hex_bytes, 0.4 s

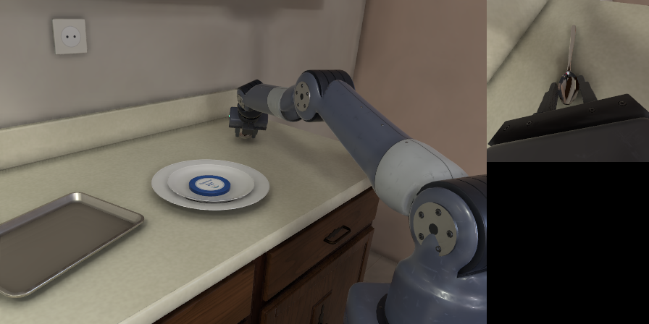R 35 412 1248, -3 71 70, 100 2 2, 40. Camera 1345, 3 38 93, 100 -7 0

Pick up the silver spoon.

7179A0671539811ADAAEE
